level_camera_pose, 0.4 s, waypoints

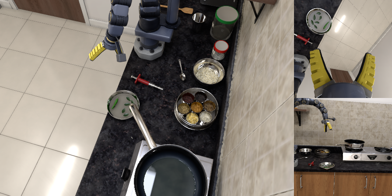R -145 718 537, -33 93 -15, -91 -35 -21, 74. Camera 1097, 0 89 46, 100 0 0
R464680384467593485409465479074

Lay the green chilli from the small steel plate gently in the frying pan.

R444701376443581489418443504060
